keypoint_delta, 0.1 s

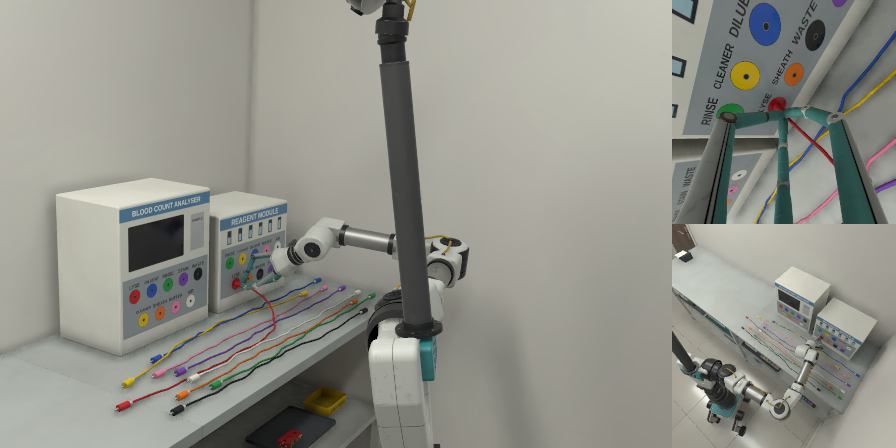R -229 677 2031, -71 57 42, 48 82 -32, 1, tips 0 -6 197, 7 2 198, -7 3 198. Base. Camera 1660, 1 23 97, 100 -6 0

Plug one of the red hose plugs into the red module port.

R508489494487473516519529493t500481502i515510501m485510501 B500500500
